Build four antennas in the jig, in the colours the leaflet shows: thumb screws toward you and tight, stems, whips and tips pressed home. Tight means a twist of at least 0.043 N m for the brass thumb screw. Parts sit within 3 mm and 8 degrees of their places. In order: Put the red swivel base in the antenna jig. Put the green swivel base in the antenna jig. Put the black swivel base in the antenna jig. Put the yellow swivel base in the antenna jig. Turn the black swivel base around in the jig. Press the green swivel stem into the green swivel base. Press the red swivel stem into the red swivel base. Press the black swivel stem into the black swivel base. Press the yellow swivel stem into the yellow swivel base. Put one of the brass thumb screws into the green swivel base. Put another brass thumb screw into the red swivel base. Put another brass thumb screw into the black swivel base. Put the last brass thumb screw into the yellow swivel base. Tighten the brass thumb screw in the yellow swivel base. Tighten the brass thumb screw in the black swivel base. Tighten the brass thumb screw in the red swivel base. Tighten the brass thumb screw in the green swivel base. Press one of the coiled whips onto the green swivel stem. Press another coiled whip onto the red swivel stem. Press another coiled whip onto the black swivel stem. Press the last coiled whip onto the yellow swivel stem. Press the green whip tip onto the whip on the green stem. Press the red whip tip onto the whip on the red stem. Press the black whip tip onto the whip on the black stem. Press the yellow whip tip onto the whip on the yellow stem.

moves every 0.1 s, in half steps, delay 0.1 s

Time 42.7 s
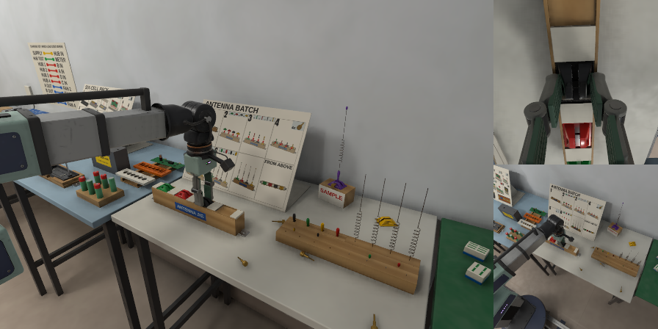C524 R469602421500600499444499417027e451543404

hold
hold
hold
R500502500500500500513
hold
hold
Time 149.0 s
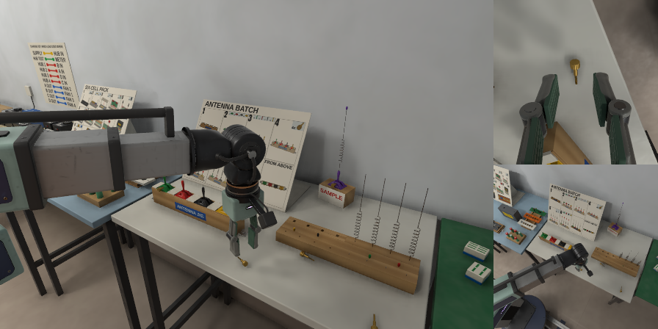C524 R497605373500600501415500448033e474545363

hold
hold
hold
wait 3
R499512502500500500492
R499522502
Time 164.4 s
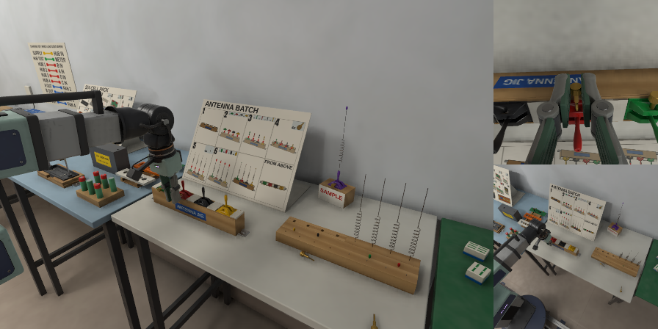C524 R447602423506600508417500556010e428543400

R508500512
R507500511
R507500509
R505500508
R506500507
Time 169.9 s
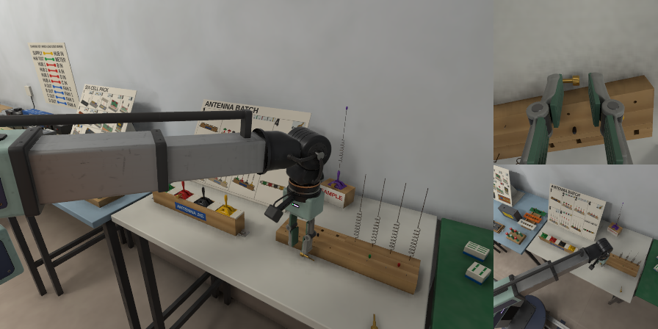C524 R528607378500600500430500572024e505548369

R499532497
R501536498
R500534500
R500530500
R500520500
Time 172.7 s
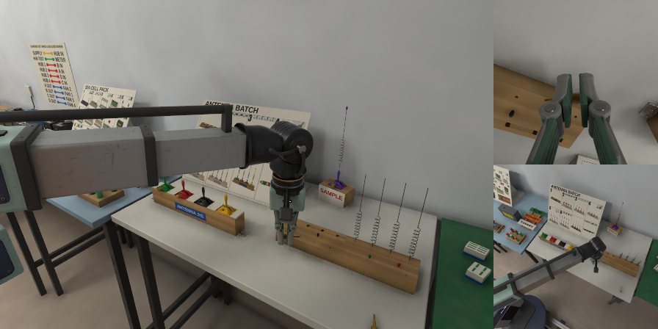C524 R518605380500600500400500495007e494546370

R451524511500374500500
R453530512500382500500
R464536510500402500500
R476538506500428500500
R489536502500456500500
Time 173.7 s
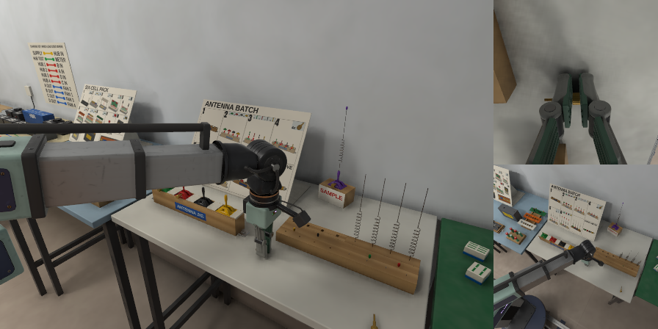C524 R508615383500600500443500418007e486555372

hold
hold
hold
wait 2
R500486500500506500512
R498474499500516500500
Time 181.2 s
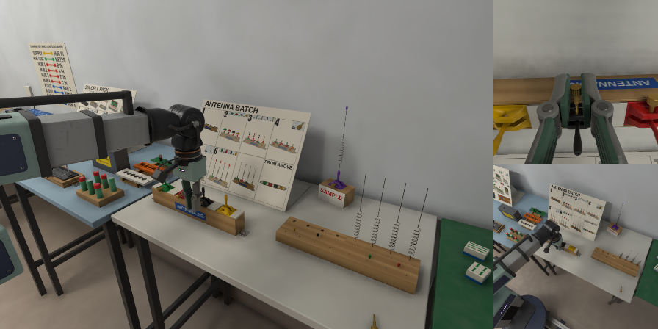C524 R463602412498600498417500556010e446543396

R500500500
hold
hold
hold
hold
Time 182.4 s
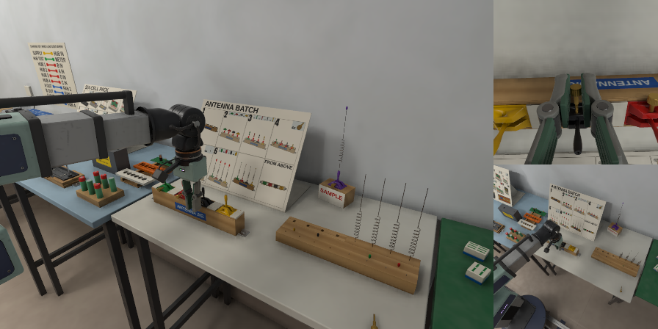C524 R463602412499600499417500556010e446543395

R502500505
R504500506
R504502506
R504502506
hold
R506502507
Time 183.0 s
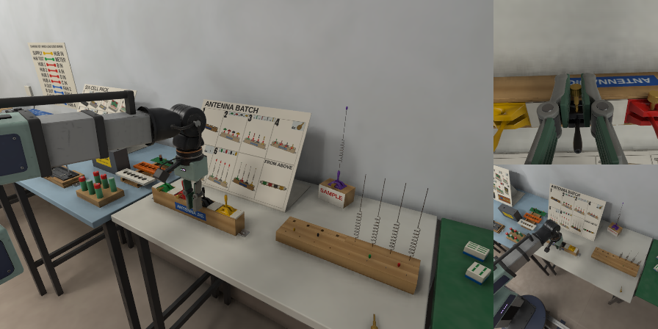C524 R463602413498600499417500556010e446543396

R500500500
hold
hold
hold
hold
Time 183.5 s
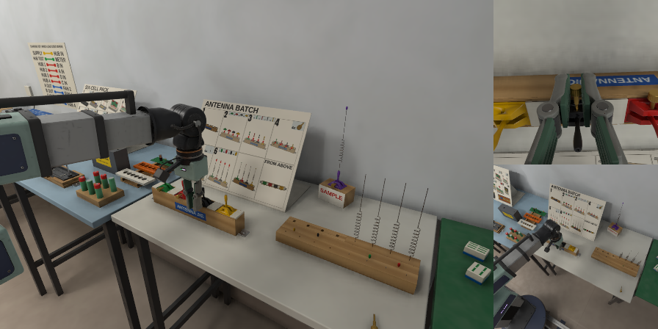C524 R463602413499600499417500556010e446543396

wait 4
R502500501
hold
R503500503
R502500505
R504500506
R504500506
R506500507
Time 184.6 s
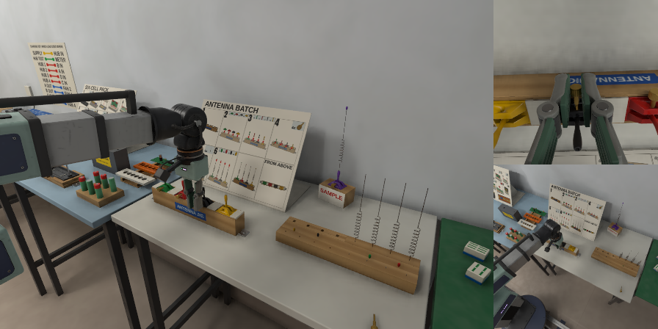C524 R464602413499600499417500556010e447543397

R505500508
R505500508
R503500508
hold
R501500503
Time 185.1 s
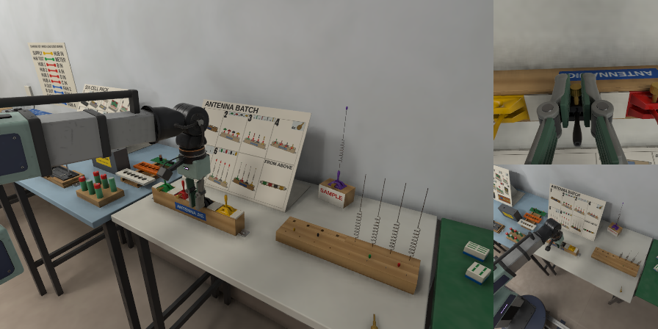C524 R465602415499600499417500556010e448543398

hold
hold
R502502501500500500511
hold
hold
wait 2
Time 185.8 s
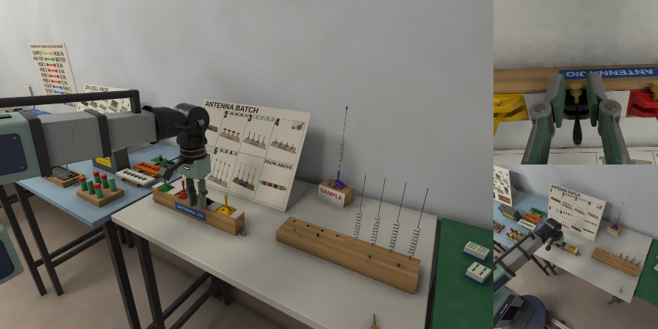C524 R465602415499600499417500556021e448543399

hold
R500482500
R501464498500500500512
R504438491
R507422475500498500500
R521422444
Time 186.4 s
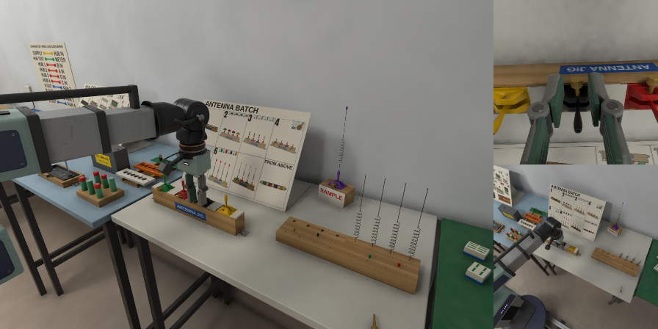C524 R465598415499600499417500556031e448540398

R534438410500496500500
R554464381500494500500
R569486364500494500500
R586500357501492498500
R596508359501492498500
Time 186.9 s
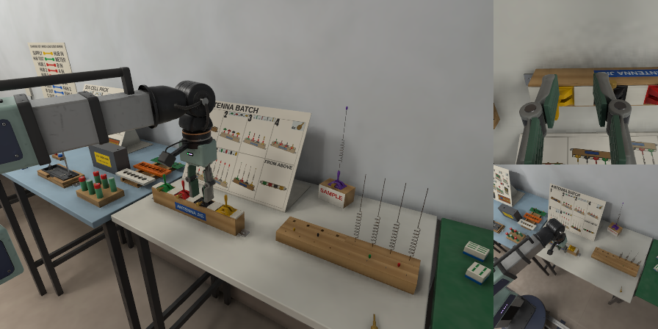C524 R472587398499600499416499554033e453531384

R608512363501492498500
R614512368498492499500
R619512372498492499500
R622512375498492499500
R626512377501490498500
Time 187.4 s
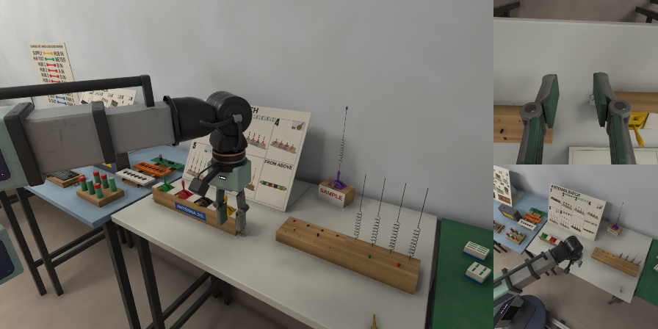C524 R493589372499600500413499549033e471532362

R627512379501490498500
R630512383501490498500
R633512386499492497500
R639512394499492497500
R643514400499492497500
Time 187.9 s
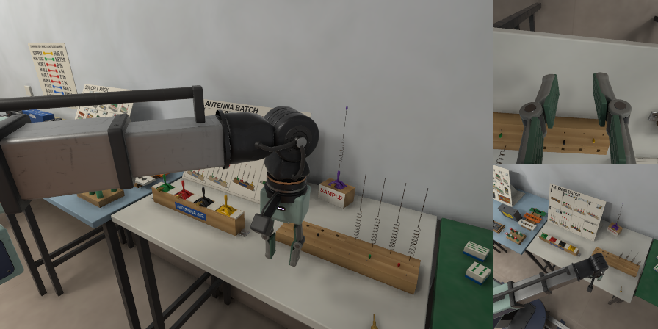C524 R520591347500600500410499543033e498534340

R647518417
R645528433498494499500
R627548454
R598568469500496500500
R561576480501496498500
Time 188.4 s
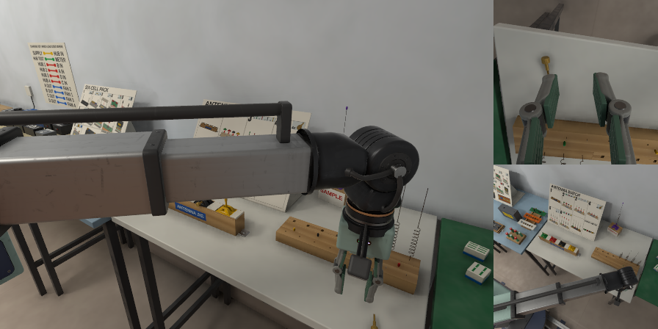C524 R545595334500600500408500539033e520538330

R531568491
R514544497
R504524500
hold
hold
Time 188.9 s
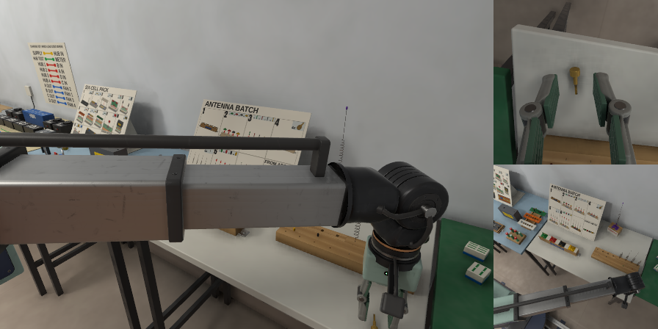C524 R552607331500600500407500538033e528548328

hold
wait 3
R500512500499500502492
R502524501499498502500
R502534501
R502536501
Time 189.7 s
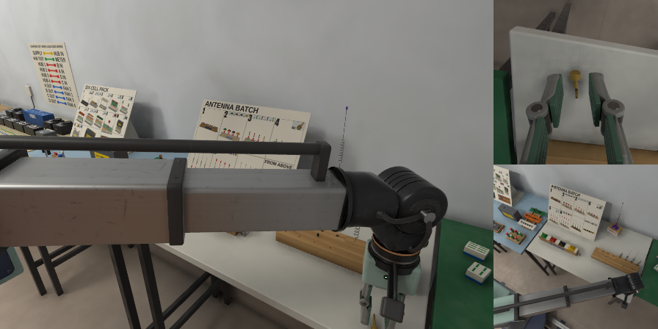C524 R553609331500600500407500537025e528550328

R500534500
R500530500
R500520500
hold
hold
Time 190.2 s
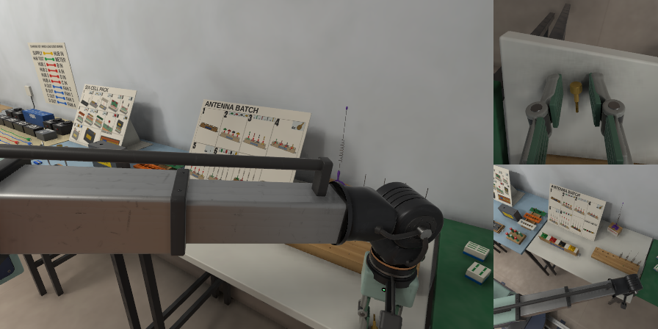C524 R553615331500600500407500537025e528555328

hold
R500502500500500500475
hold
hold
hold
hold
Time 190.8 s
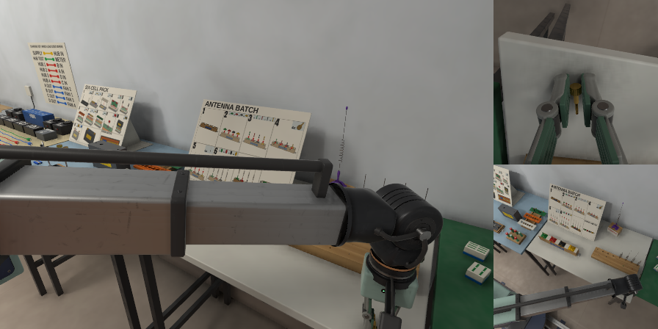C524 R553615331500600500407500537010e528555328

hold
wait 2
R499482502
R495462502
R477438517500502500500
R451424533500504500500
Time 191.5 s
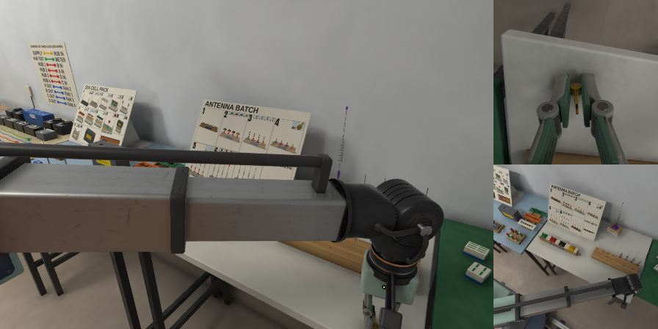C524 R553612332500600500407500537010e528553329

R415426560500506500500
R387434579500508500500
R366450594500510500500
R357462602500510500500
R351474604500512500500
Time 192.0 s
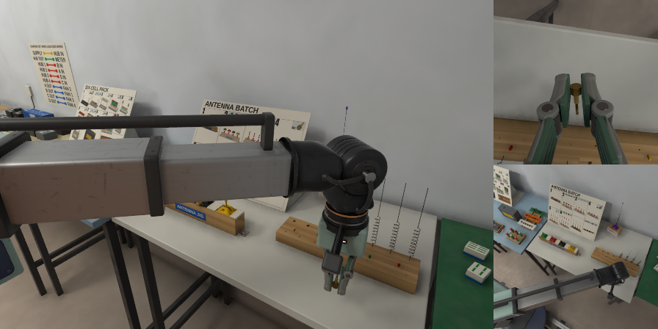C524 R534599344500600500409500541010e513542338

R349480603502512501500
R349486605502514501500
R351490606502514501500
R351492610499512502500
R354496614499512502500
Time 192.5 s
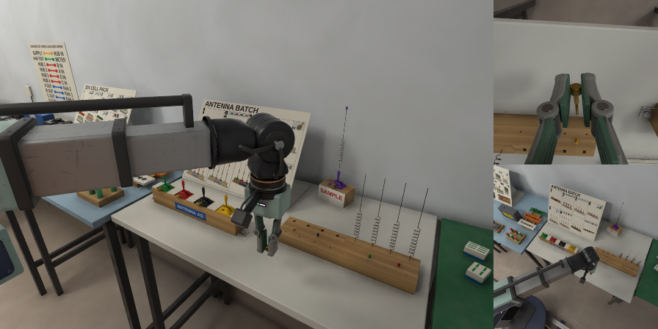C524 R503596367501600500413501550010e479538358

R359500618501512503500
R368508623502510501500
R392518621502510501500
R419528617
R457530595
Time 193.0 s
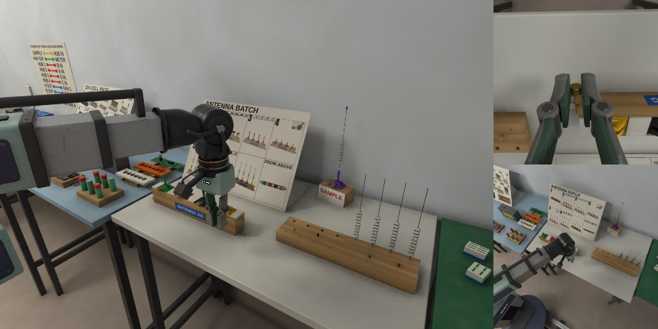C524 R479597390500600500417501556010e458539376

R486530570
R502520539502502501500
hold
R502504507
hold
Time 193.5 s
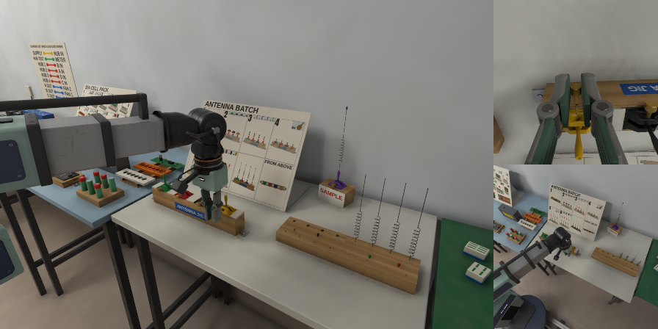C524 R477601399500600500418500557010e457543384

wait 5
R502502501
R505504504
R508504507
R509504510
R508502512
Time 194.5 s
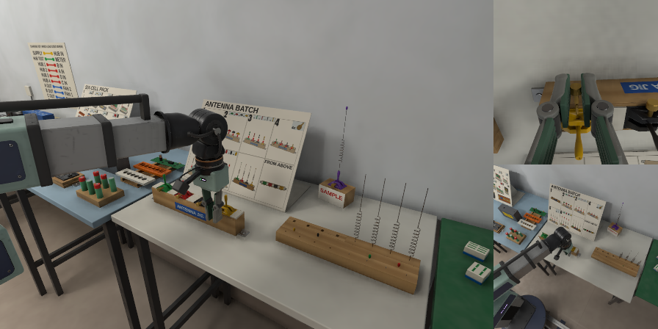C524 R478602399500600500418500557010e458543384

R508500512
R507500511
R505500508
R505500508
R505500508
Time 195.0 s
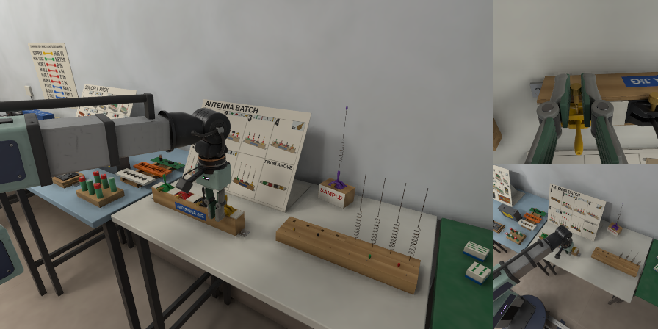C524 R479602401500600500418500557010e459543386

R508500512
R500502500500500500500
R500502500
hold
hold
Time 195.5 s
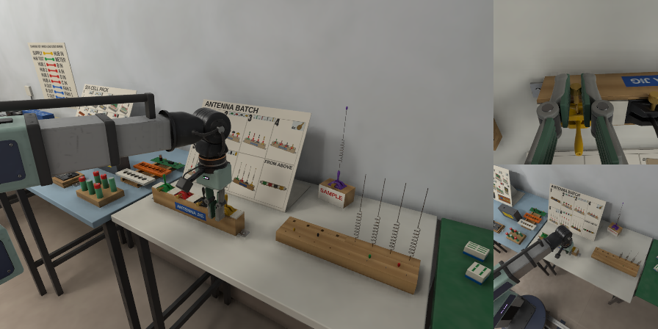C524 R479602401500600500418500557010e459543387

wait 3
R500500500
R498500499
hold
hold
R501500503
R503500503
R504500506
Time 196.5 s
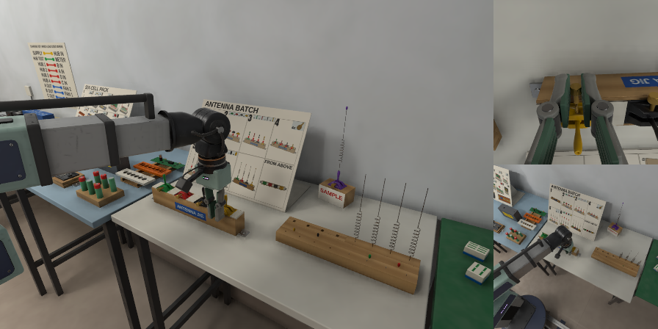C524 R479602401500600500418500557010e459543387

R504500506
R504500506
R505500508
R507500509
R507500511
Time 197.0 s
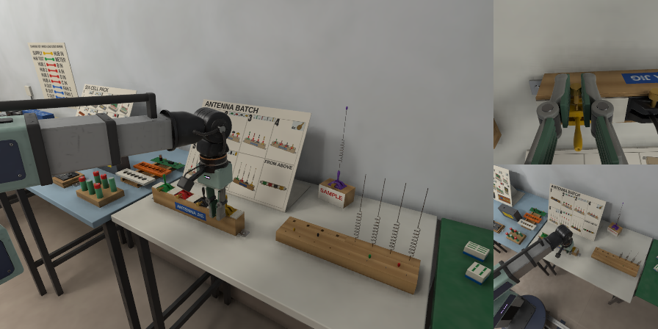C524 R480602402500600500418500557010e460543388

R507500511
R507500511
hold
hold
R503502503501500498511
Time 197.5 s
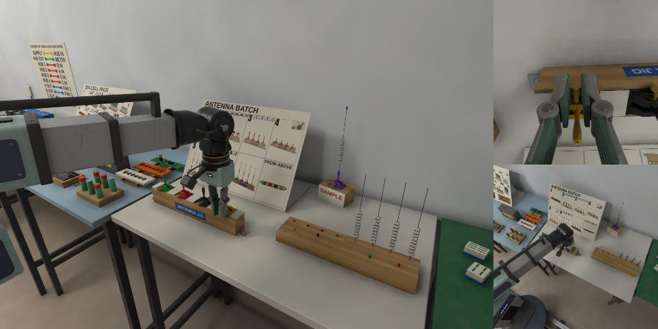C524 R481602404500600500418500557010e461543389

hold
hold
hold
hold
hold
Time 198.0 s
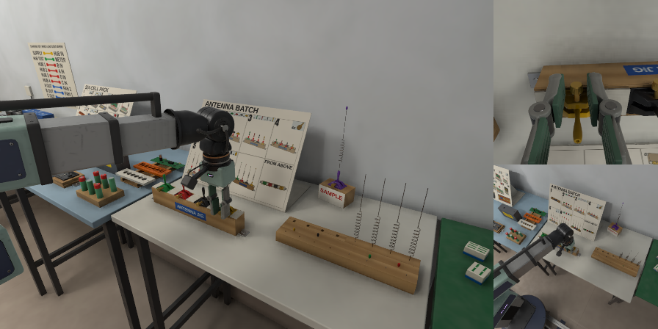C524 R481602404500600500418500557021e461543389

R500488500
R498474499
R494456493
R487446482
R476446463
R465454446
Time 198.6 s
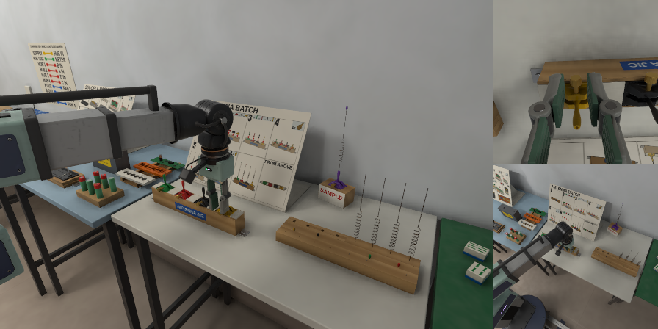C524 R481597404500600500418500557021e461539389

R463470445
R468482454
R479492471
hold
hold
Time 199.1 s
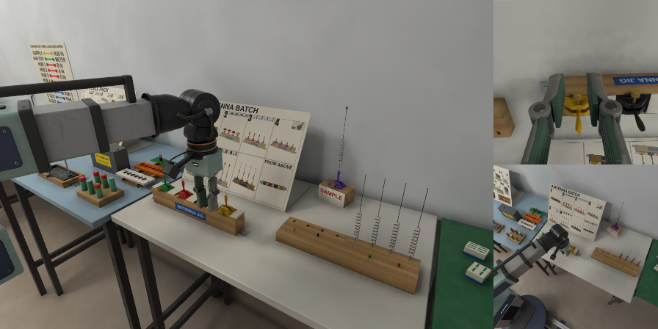C524 R474590394500600500418500557021e454533380

hold
hold
hold
B495500500
B485500500
B473500500
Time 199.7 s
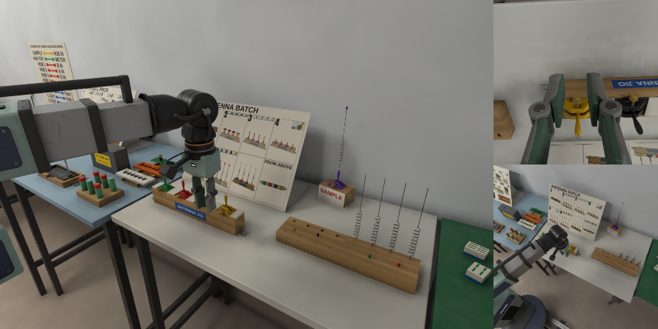C524 R473590395500600500418500557021e453533380

B463500501
B454500501
B446500501
B439500501
B434500501
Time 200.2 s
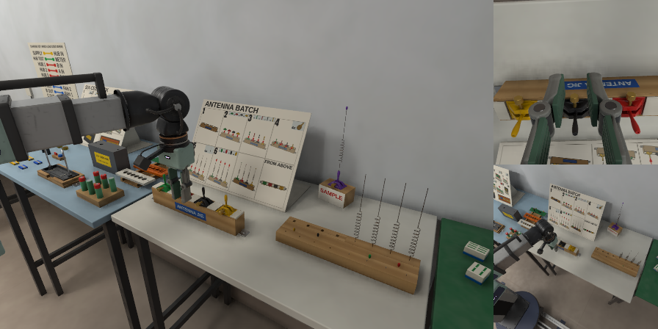C524 R455590408500600500417500556021e437533391

B431500501
B430500501
B430500501
B431500501
B435500501
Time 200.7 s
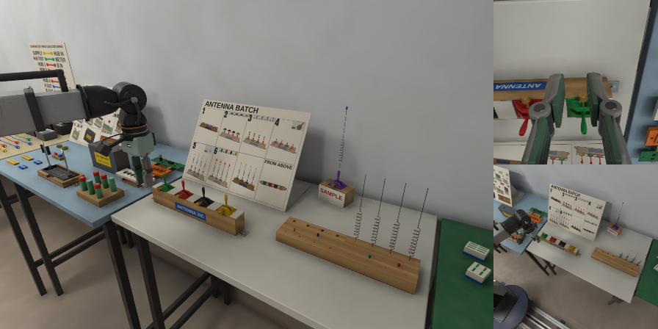C524 R425590428500600500417500556021e407533412

B441500501
B448500501
B456500501
B466500501
B476500500
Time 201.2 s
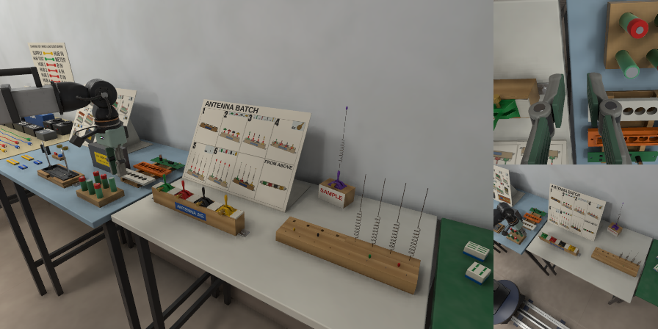C524 R401590445501600500417501556021e382533429

B487500500
hold
hold
hold
hold
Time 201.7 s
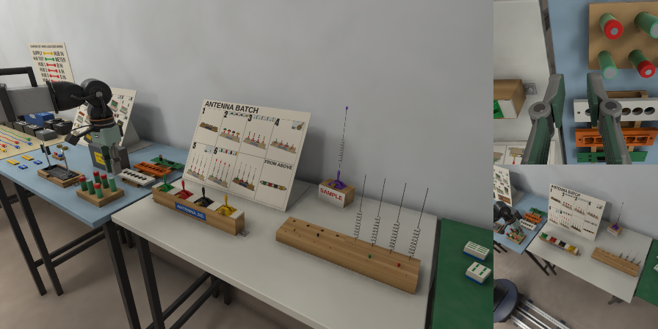C524 R398590447500600500417500556021e377533432

hold
hold
R503484497503506499503
R512468492506516496500
R535460471516538491500
R561462449529560488500
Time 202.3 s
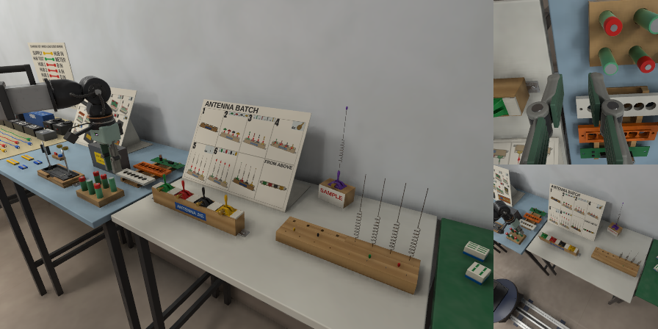C524 R399587446502600503421500561024e377531430

R584480428542582486500
R599496417552600488500
R602510415561608492500
R599518418567612498500
R593522422573610505500
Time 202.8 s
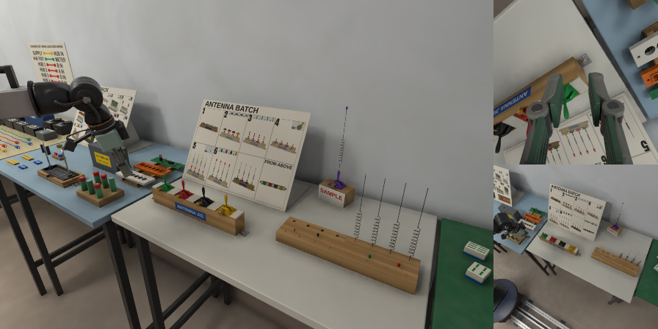C524 R415585433516595526464481591024e382531411

R589524425579608512500
R586526428584604520500
R583526430589598526500
R583528431593592532500
R583528431595584537500
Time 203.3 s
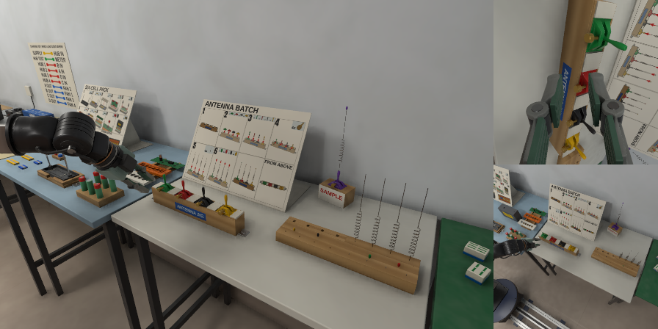C524 R431590420536575555530435570024e386543385

R583528430599576543500
R585528430603570549500
R590530430605562554500
R593530431608554558500
R602532431610544560500
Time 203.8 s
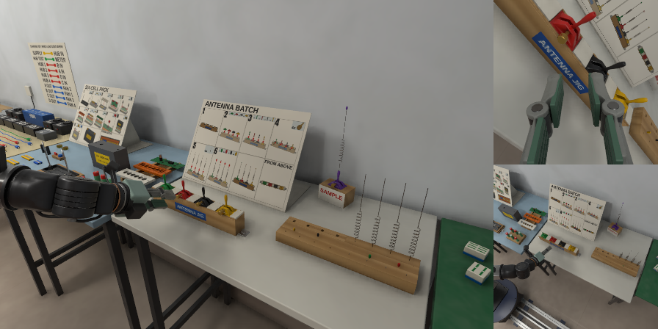C524 R450596405550541576574433487024e397567362

R612534434611536561500
R620534446606526559500
R622534464595516552500
R601524488571508539500
R574514508548504525500
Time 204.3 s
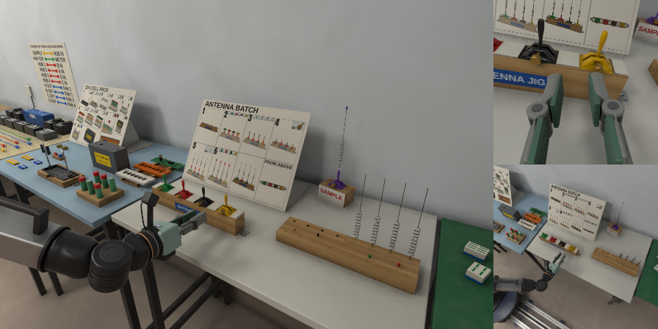C524 R471603396555506583583489446024e417590350

R542506514
R519502512
hold
hold
hold
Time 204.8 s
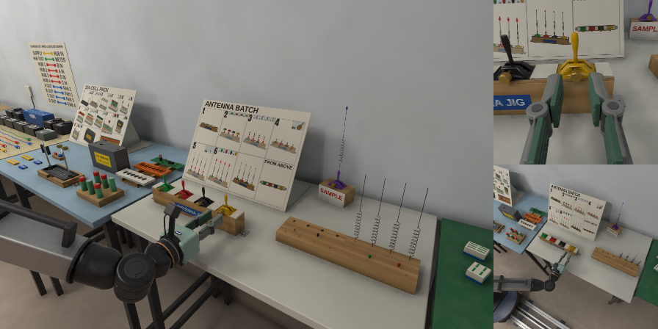C524 R477603398556500583583500444024e422594352

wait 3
R504500506477500465500
R508502512453500428500
R511502517432500398500
R512502518422500386500
R511502515420502381500
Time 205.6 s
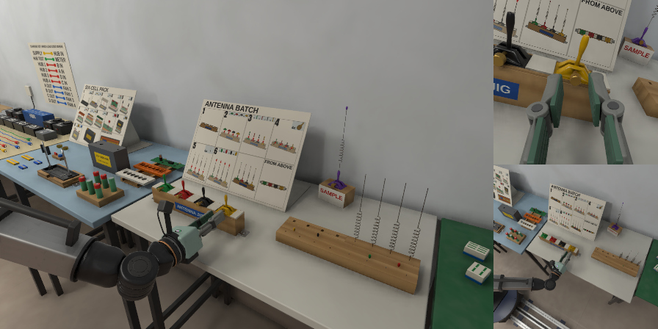C524 R478604400556500583572451451024e423594354

R510502513418500380500
R507502509419500378500
R505502509416500379500
R504500506417500377500
R502500505421500383483
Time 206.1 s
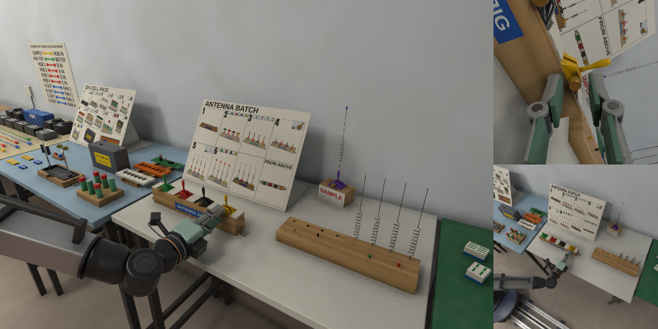C524 R479604402556500583515402490024e425595355

R501500503441500415500
R499500502466500450500
hold
R500500500
hold
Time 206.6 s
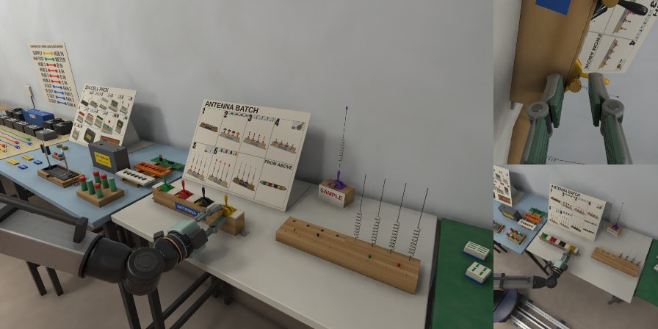C524 R480604402556500583470407520013e425595356

hold
hold
R500500500504500506500
R500500500527500541496
R500500500556500582500
R500500500578500614500
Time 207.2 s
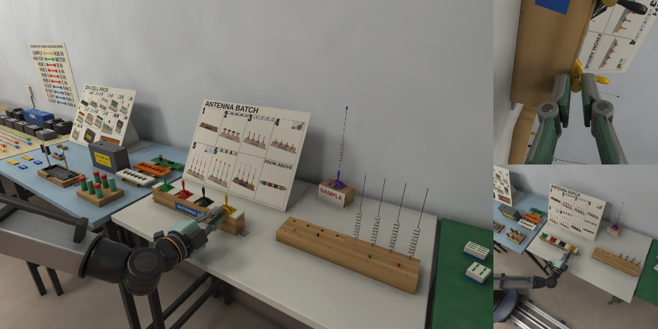C524 R480604402556500583479403514010e425595356

R500500500588500631500
R500500500592500637500
R500500500594500638500
R500500500596500639500
R500500500595500640500
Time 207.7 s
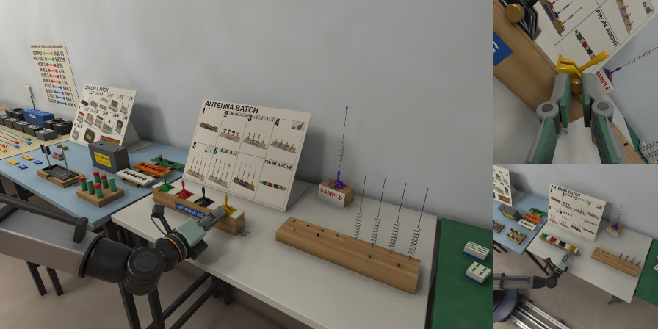C524 R480604402556500583558429460010e425595356

R500500500595500640500
R500500500595500640500
R499500502595500640500
R499500502595500640500
R499500502596500639500
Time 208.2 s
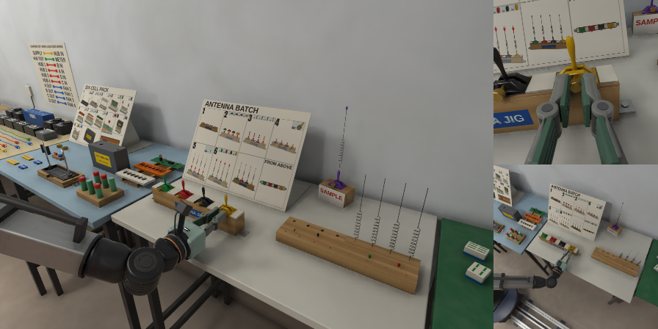C524 R480604402556500583578533447010e425595356

R500500500596500639500
R500500500596500639500
R500500500590500632510
R500500500566500599509
hold
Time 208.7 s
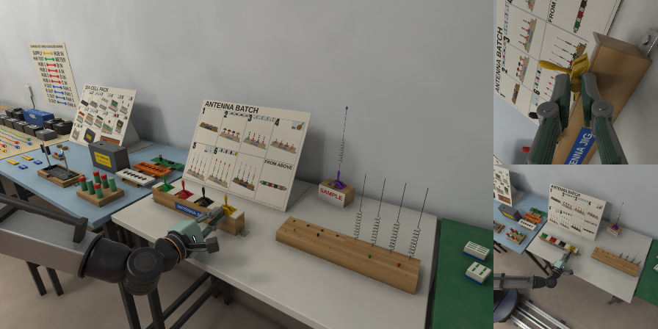C524 R480604402557500582512599492010e425595356

R500500500518500526500
R500500500501500503500
R500500500474500462500
R500500500446500419500
R500500500422500386500
